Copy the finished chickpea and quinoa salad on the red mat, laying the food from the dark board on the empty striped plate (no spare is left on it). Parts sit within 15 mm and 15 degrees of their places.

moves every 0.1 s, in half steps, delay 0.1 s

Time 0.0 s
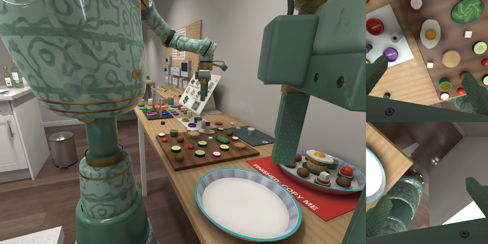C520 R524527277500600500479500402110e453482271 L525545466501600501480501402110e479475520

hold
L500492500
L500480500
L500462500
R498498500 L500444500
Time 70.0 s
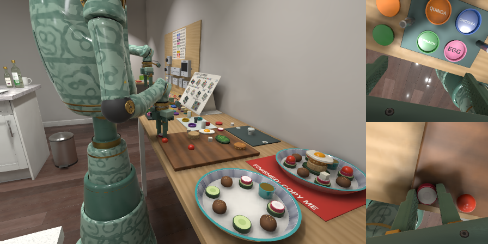C520 R477587448500600501575500434028e452537380 L440547560500600501545501411110e371479577

R511450478500504500500
R529448444498508500500
R546460407498510500500
R559478381500512500500
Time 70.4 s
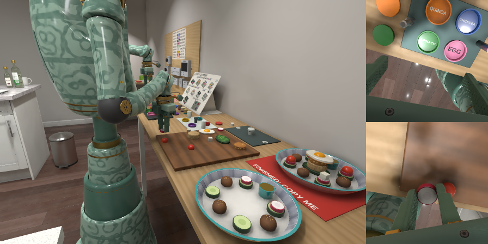C520 R481578441500600501572500431028e451536377 L440547560500600501545501411110e371479577

R566492372500512500500
R565500370498514500500
R564500372498514500500e508444406
R564500372498512500500e501440415
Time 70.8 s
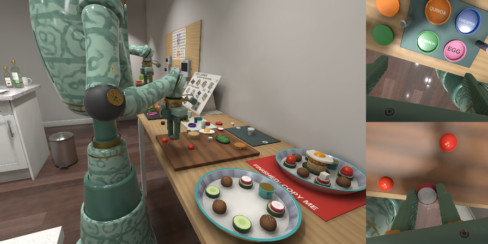C520 R494576414500600501565501424028e454528356 L440547560500600501545501411110e371479577

R564500372500512500500e498442428
R564500374500512500500e496446440
R562502373498514500500e496452452
R564500372498514498500e497458462
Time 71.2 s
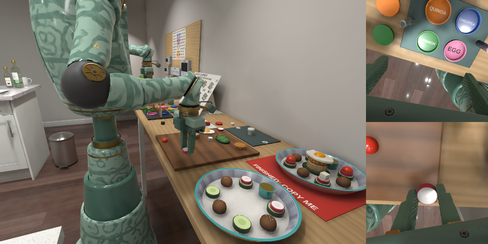C520 R507576388499600501558501419028e454516340 L440547560500600501545501411110e371479577

R560500377498512498500e499470474
R559500381498512498500e504478481
R552502394498512500500e511484490
R535512427498508500500
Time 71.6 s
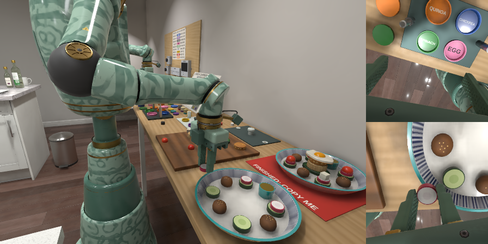C520 R520576362500600501551501414028e454508334 L440547560500600501545501411110e371479577

R519522459498506500500
R506532485
R501536496
R500532500500500498500
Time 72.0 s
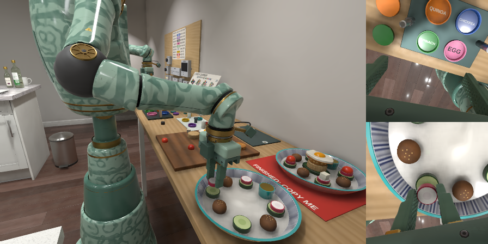C520 R524581354499600501547501412028e456509335 L440547560500600501545501411110e371479577

R498524502
R498512500
hold
R500500500
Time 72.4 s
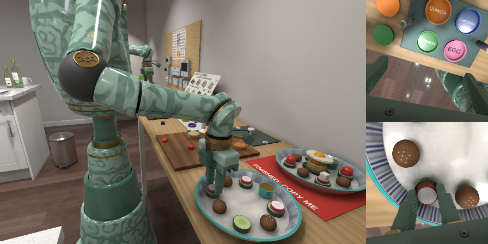C520 R524586354500600501547500412028e456511337 L440547560500600501545501411110e371479577

hold
R500500500500500500508
hold
hold
hold
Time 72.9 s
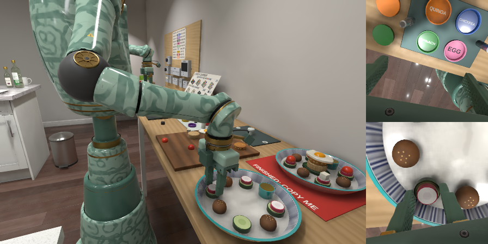C520 R524586354500600500547500412036e456511337 L440547560500600501545501411110e371479577

R500496500
R500476500
R501456506
R506456529
R512468559498500502503
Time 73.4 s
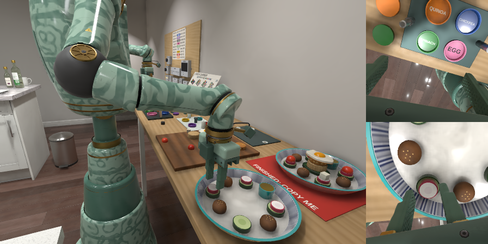C520 R524580356500600500547500412036e456509335 L440547560500600501545501411110e371479577

R520484592e544520526
R528494617500500500500e553536545
R530498631e559542561
R528498631e560542571
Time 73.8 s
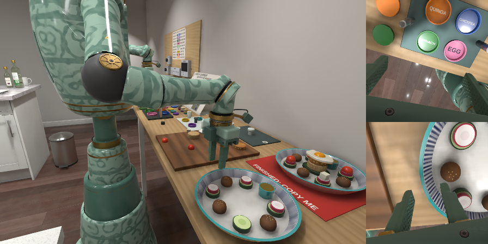C520 R529577376500600499547499412039e464512339 L440547560500600501545501411110e371479577

R528498633e558542583
R530498633e555540592
R530498633e552534600
R528498629e548526602
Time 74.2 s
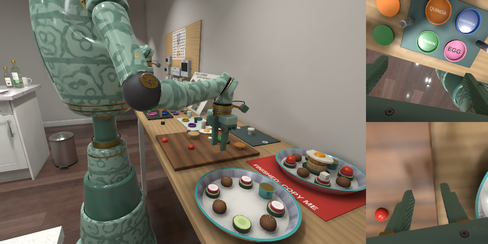C520 R535577404500600499547499412039e477521356 L440547560500600501545501411110e371479577

R528498629e545518607
R528498629e542510613
R528498631
R528498631
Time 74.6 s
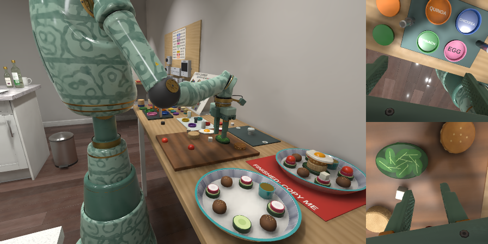C520 R541577431499600499547500412039e487525380 L440547560500600501545501411110e371479577

R528500631
R527500627
R524498622
R523498610502498498500
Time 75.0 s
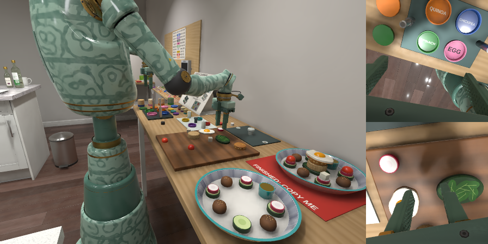C520 R547577459499600499547500412039e495520405 L440547560500600501545501411110e371479577

R516500575
R510500541
R502502514
R500502502
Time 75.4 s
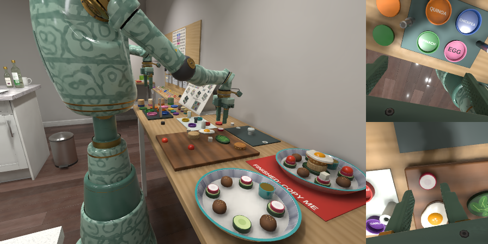C520 R550576473500600499547500412039e499510423 L440547560500600501545501411110e371479577

hold
hold
R502520498
R504538497
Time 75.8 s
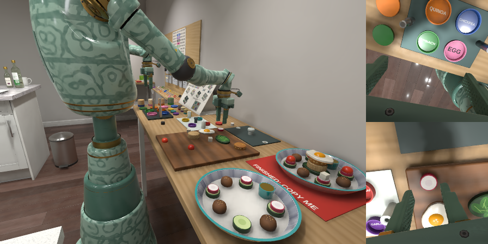C520 R550577473500600500547500412039e499510423 L440547560500600501545501411110e371479577

R504542497
R502538498
R502526498
R500514500
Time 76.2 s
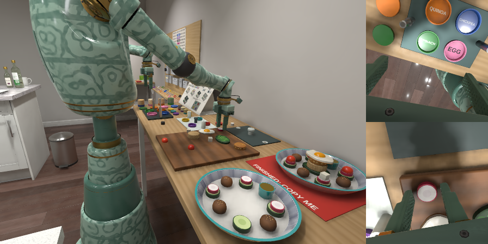C520 R551586472500600500547500412039e499506427 L440547560500600501545501411110e371479577

R500506500
R500502500500502500486
hold
R500500500
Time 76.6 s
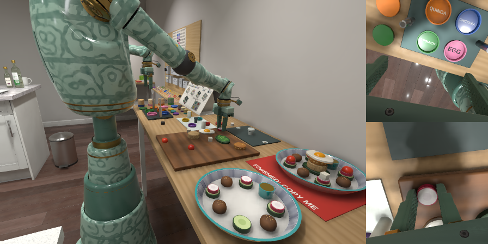C520 R551587472500600500547500412029e499505430 L440547560500600501545501411110e371479577

hold
R500496498
R499476490
R497456476
R493456434
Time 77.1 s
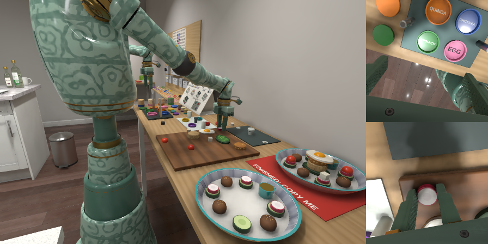C520 R551585472500600500547500412029e499507427 L440547560500600501545501411110e371479577

R488468395
R486484369
R486494363e477536374
R485500359
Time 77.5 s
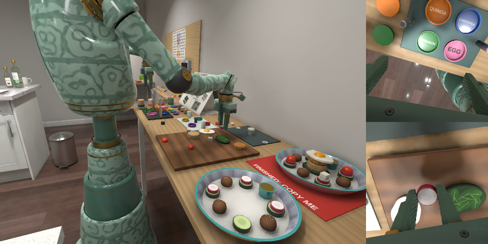C520 R549578453501600501547500412029e495520404 L440547560500600501545501411110e371479577

R485502361
R485502357
R485500359500500502500
R485500357
